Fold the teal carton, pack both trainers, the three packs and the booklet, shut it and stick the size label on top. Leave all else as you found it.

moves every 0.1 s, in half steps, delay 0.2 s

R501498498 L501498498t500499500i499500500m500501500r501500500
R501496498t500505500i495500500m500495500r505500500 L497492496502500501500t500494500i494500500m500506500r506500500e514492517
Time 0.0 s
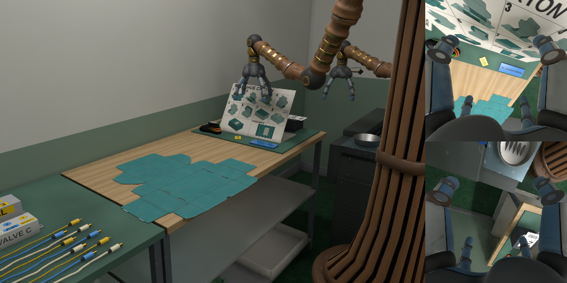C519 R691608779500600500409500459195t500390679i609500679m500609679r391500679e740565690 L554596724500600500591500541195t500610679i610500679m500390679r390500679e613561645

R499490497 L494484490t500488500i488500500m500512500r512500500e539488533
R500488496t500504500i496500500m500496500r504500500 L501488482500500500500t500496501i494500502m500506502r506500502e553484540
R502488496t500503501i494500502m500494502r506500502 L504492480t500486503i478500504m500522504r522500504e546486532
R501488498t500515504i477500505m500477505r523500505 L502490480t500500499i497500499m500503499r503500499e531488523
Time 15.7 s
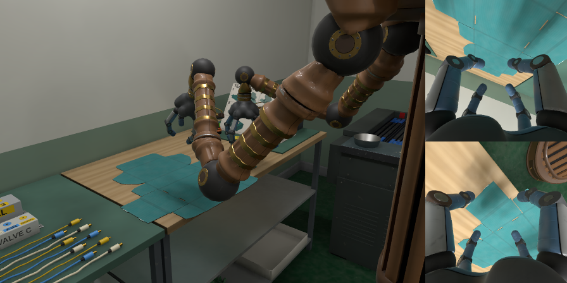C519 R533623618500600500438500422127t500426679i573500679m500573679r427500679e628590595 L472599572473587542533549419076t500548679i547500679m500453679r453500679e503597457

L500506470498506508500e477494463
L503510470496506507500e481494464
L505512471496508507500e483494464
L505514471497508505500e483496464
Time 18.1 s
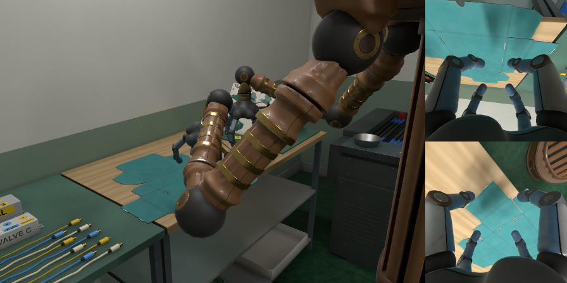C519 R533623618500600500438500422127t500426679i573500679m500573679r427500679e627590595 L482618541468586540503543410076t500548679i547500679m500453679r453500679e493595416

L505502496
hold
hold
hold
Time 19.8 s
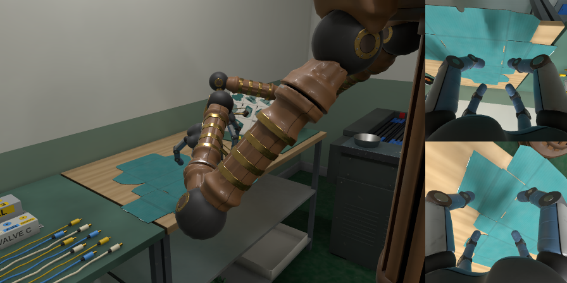C519 R507629614505600498417503445127t500426679i573500679m500573679r427500679e609573606 L483619540468586540502543410076t500548679i547500679m500453679r453500679e494595415

R433488498503534504500e437442507
R436484500503532504500e440444502
R443482501502530505500e447450496
R450482500503526506500e455458494
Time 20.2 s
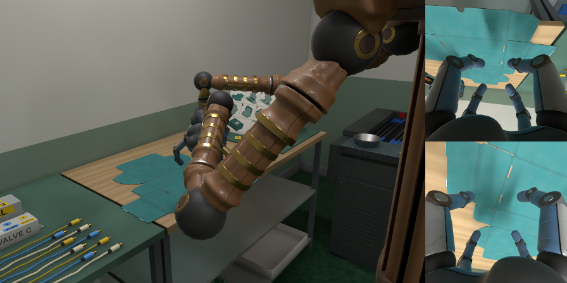C519 R491628614504600498405503468127t500426679i573500679m500573679r427500679e594560608 L483619540468586540502543410076t500548679i547500679m500453679r453500679e494595415

R459482500503522506500e464466494
R470484502503516504500e467470494
R482488499501510503500e481482494
hold
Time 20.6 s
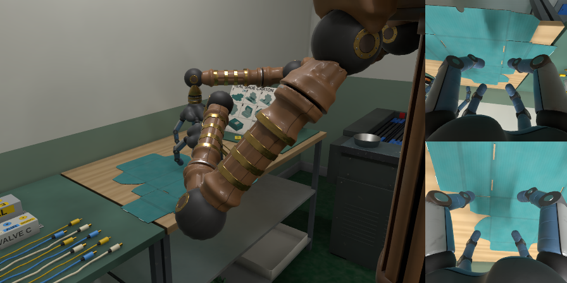C519 R480624614501600500401501487127t500426679i573500679m500573679r427500679e585550608 L483619540468586540502543410076t500548679i547500679m500453679r453500679e494595415

R500498500
hold
hold
hold
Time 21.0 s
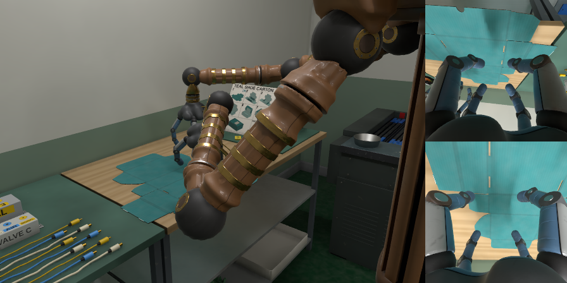C519 R478623615500600500400500490127t500426679i573500679m500573679r427500679e583548608 L483619540468586540502543410076t500548679i547500679m500453679r453500679e494595415

R506538494502504501500t500498500i502500500m500503500r498500500 L528530490502500505500t500499500i499500500m500501500r501500500
R507578490502506501500i503500500r497500500 L554560484504502509500i499500500m500501500r501500500
R511594488500506500500t500496500i504500500m500504500r496500500e493540476 L566570483506502510500t500495498i493500498m500507498r507500498e540524460
R507586490500506500500t500498500m500502500 L564568482506502510500t500498500i498500500m500502500r502500500
R506578494t500497500i504500500m500503500r496500500 L560570482506502510500t500496499i495500499m500505499r506500499
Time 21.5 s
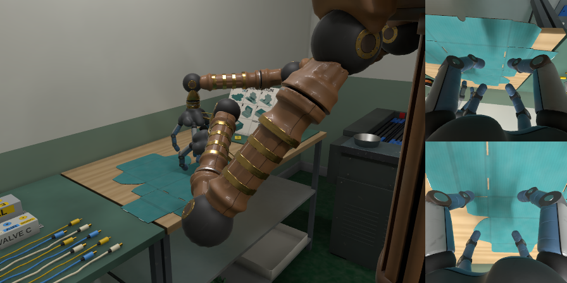C519 R479632614500600500400500493130t500425679i575500679m500575679r425500679e583552605 L488626538466584541500544410075t500547679i547500679m500453679r453500679e499598411

R505568496m500503500 L554570484505502507500t500490497i487500496m500513496r513500496
R504550497501500503500t500498500 L540568490503502504500t500501501i502500501m500498501r498500501
R503536499 L522568496501502503500i505500502m500495502
R502526501t500499500 L508566502t500506502
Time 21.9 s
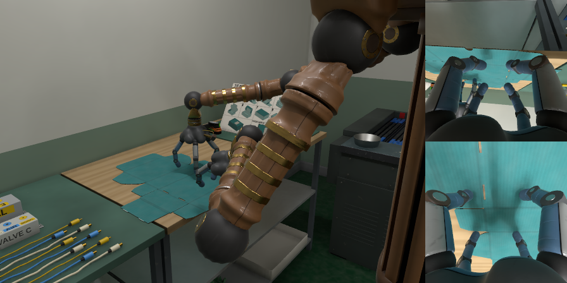C519 R480650613501600500400501495137t500422679i579500679m500578679r421500679e581559600 L501641535460579546496548413061t500541677i540500677m500460677r461500677e505601403

R504530500 L493560508
Rr498502501 L477538522r499500500
Rm499502500 L465510531
Rt500499500i499501501 L468484530500502496500
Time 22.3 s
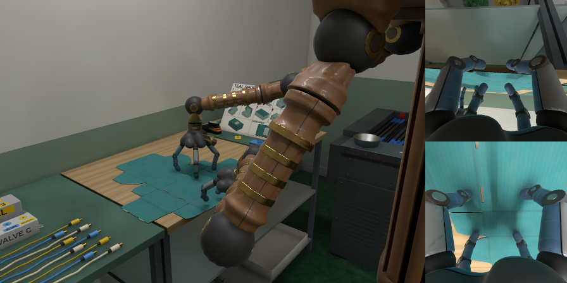C519 R479653613499600500400499495138t500421679i580499678m500579678r422499678e581561599 L503656535459578547494549413069t500545679i544500679m500456679r455500679e507601402

R505530498i499502502m499502501r497503502 L473468524499502493500
L475450521496502486500
Ri499503502m499503501 L474438522491504479500
Rr496503501 L465436531487506473500
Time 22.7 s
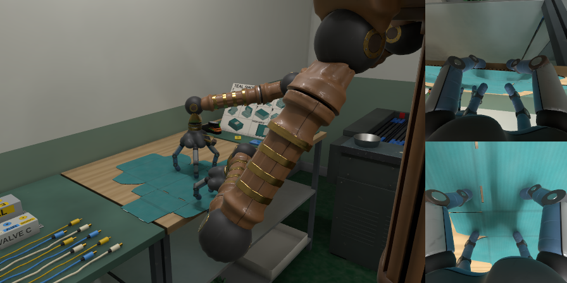C519 R479653613499600500400499495138t500420679i580499678m501579678r422499678e581561599 L497654541462580546495548413070t500545679i545501679m500456679r455500679e505602406

Rr496504501 L456440540486504472500t500498500i498496499
L447454547483504473500t500498500
Ri499502502 L445468552480504473500t500498500i496494499
Ri499501502r495504501 L442484557479502475500i496494499
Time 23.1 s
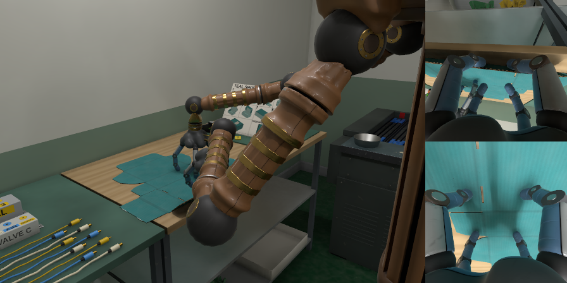C519 R479653613499600500400499496140t500420679i580500678m500580679r422499678e581561599 L490642547479589539501540409071t500546679i548504680m500456679r455500679e497598417

Rr495505501 L440500561480502478500t500497499i496495499
L446514553484502482500i496496499
Ri499501502 L457522541492502489500
Rr494505502 L470518527498502495500t500495498i500501500
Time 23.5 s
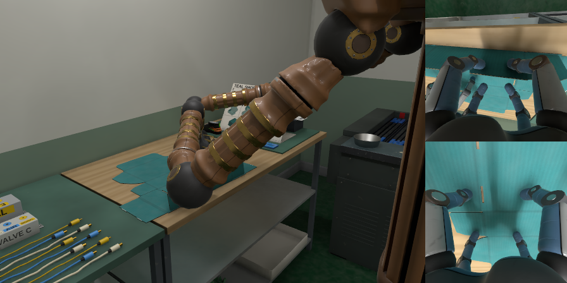C519 R479653613499600500400499496140t500420679i580500678m500580679r421499678e581561599 L478639558498597524505524403072t500547680i546499679m500456679r455500679e485586438

L484510512500500500500t500494498i502503500
Ri499500502r494506501 L509492491506500506500e500506479
Rm500499499 L533476468511500513500t500493498
Ri500499502 L548476453516498518500t500495499
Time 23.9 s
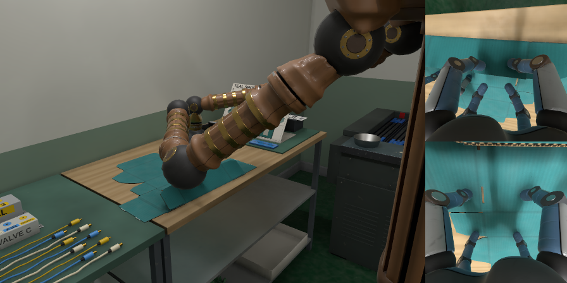C519 R479653613499600500400499496141t500420679i579502679m500581679r421499679e581561599 L472642563504598519506518402072t500547679i544498678m500456679r455500679e483582447

L554484450519498519500t500497500i499501500m500502500r502500500
L554482450516498518500t500500501i497501499m500504499r504500499e536542426
L551474448508498514500t500498499i492500498m500508497r508500497
R505532498r494506501 L545464447501500510500t500496498i490500497m500510497r510500497
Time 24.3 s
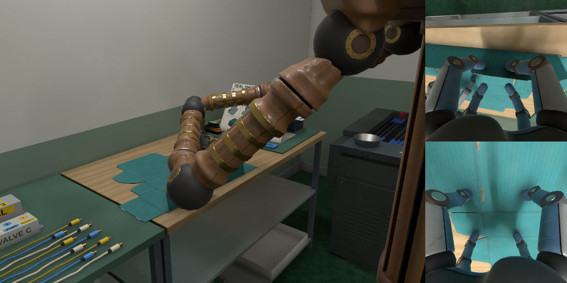C519 R479653613499600500400499496140t500420679i579501679m500580679r420499679e581561599 L481638555493595529504530405066t500541678i545500678m500456679r455500679e488590432

Ri501498501 L539458449498500508500t500495499i491500498m500509498r509500498
L525470466t500502502i503500502m500496502r496500502
Ri502498501r494507501 Lt500500502i502500503m500497503r498500503
Lt500496499i495500499m500505499r505500499
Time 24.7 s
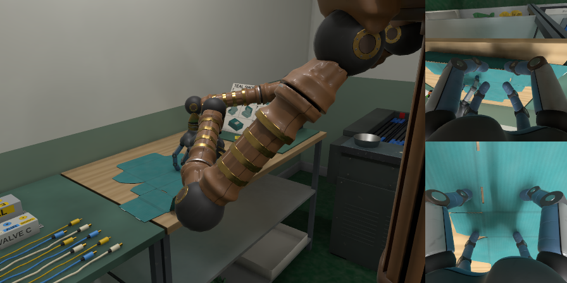C519 R479653613499600500400499497140t500420679i579501679m500580678r420499679e581561599 L491630543484593534502534406053t500538677i536500676m500466676r465500676e492594421

Ri502497502 L502502501t500484493i478500490m500523490r523500490
Lt500499500i499500500m500501500r501500500
Lt500505503i507500504m500492504r492500504
hold
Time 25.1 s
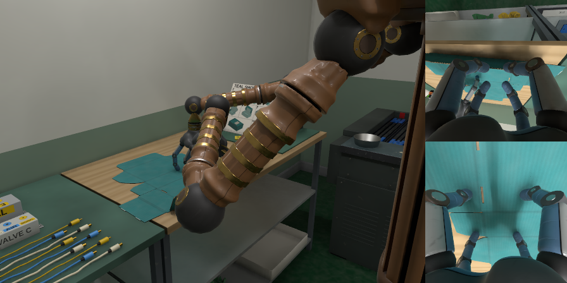C519 R479653613499600500400499497140t500420679i579501679m500580678r421499679e581561599 L492629542484593533502533406042t500532676i530500675m500471675r471500675e493594420

Ri502497501 L501500503
hold
Rr493508501 L501500503i501500500m500499500
Ri503497501
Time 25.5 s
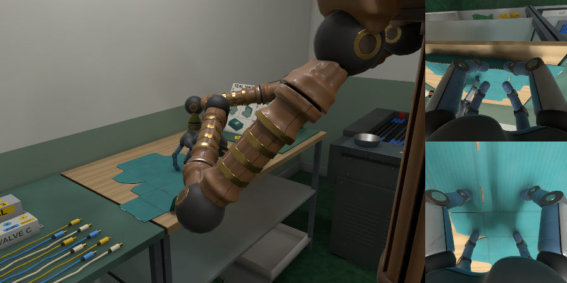C519 R479653613499600500400499497140t500420679i579501679m500580678r421499679e581561599 L492629542484593533502533406054t500537679i536500679m500464679r464500679e493594421

hold
L494502485503500504500t500495500i495500500m500505500r505500500
L483502456505500512500
L474502434508500515500t500491500i491500500m500510500r510500500e514498412
L472504426509500516500t500494500i495500500m500505500r505500500
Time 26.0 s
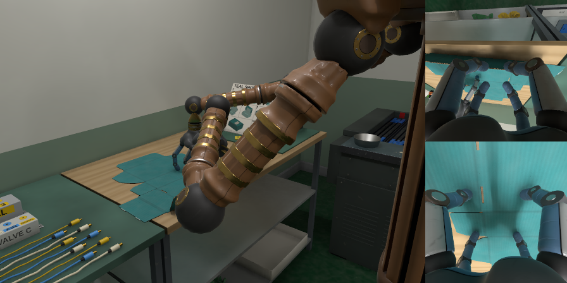C519 R479653613499600500400499497140t500420679i580500679m500580678r421499679e581561599 L491629541483593533502534406053t500536679i536500679m500464679r464500679e493595419

Rr492508501 L468512428508500518500t500493497i490500496m500510496r510500496
L469524435508498523500t500498500i498500500m500502500r502500500
Ri503496502 L470540443508496527500t500496500i496500500m500504500r504500500
L469554452508496527500i499500502
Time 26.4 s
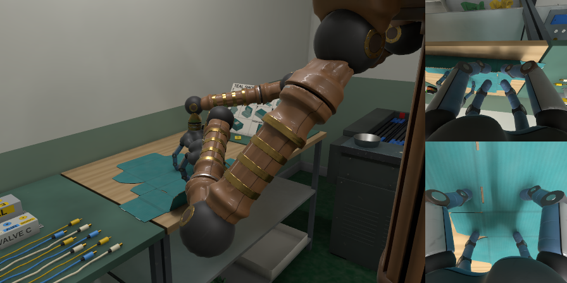C519 R479653613499600500400499497140t500420679i579500679m500580678r421500679e581561599 L485630525471587540497541409035t500527678i528500678m500473678r473500678e497594397

L473568470508496523500t500496500i496500500m500504500r504500500
L477578492506498515500t500496500i495500500m500504500r504500500
Ri504496501 L473568517504500505500t500496500i495500500m500504500r504500500
Rr492509500 L459538537504502497500t500496500i495500500m500505500r504500500
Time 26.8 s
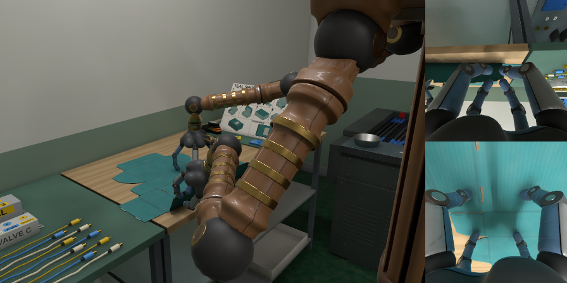C519 R479653613499600500400499497140t500420679i579500679m500580678r420500679e580561599 L477641515454577544491546411027t500523678i524500679m500476679r476500678e505592381

Ri505496501 L451514544507506488500t500496500i495500500m500505500r505500500
L452502538513512475500t500496500i495500500m500505500r505500500
L456496531516514463500t500496500i495500500m500504500r505500500
L460494531511514458500t500496500i494500500m499504500r505500500
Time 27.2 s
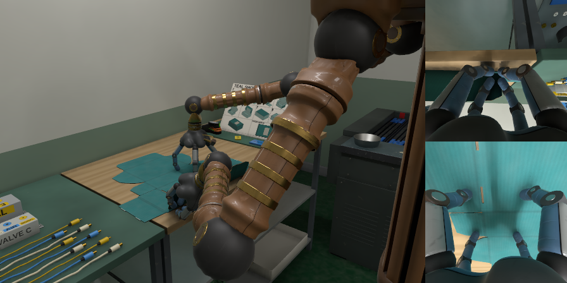C519 R479653613499600500400499497140t500420679i579500679m500580678r421500679e580561599 L469651521456576548490549414017t500518679i519500679m500482679r481500679e503593384

L465492536502512458500t500496500i494500500m499504501r505500500e418438533
Ri505496501 L469488540495512459500t500496501i494500500m499504501r505500500e431458556
L473486545488512459500t500495500i493500499m499504500r506500500e438468576
L484484550477510463500t500494499m499506499r507500499e445478602
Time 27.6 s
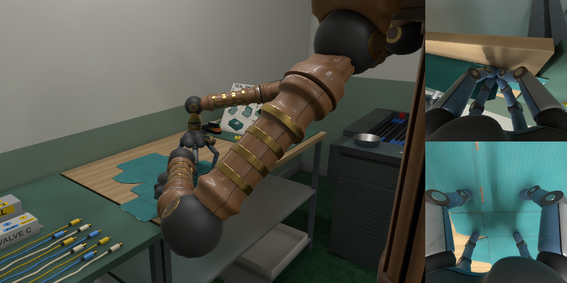C519 R479653613499600500400499497140t500420679i579500679m500580678r420500679e580561599 L461651528483581556498557418006t500513679i513500680m501488679r487500679e489581387

Ri506497501 L494480553467510468500t500495497i491499495m499507496r507500496e455486626
Rr494506500 L509480555463508475500t500486492i478499487m500520488r520500487e461482634
Rr495506501 L518480555462506482500t500477486i465500476m500532478r532500477
L530482557460504490500t500472481i458500468m500539470r540500469
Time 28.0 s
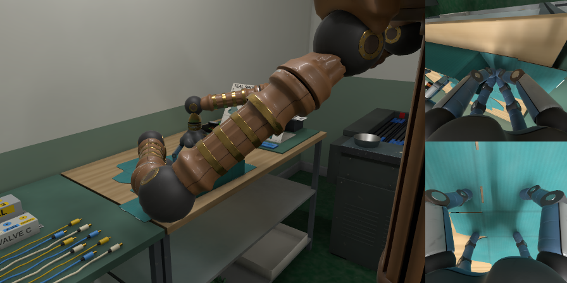C519 R479653613499600500400499497140t500420679i580500679m500580678r419502678e581561599 L457649537510590542505542409002t500511680i512500681m500490680r488500681e477576407

Rr495505501 L543482560458504498500
L560486553463504505500
L572490544470504509500
Rr496505501 L565496526479502509500e505478575
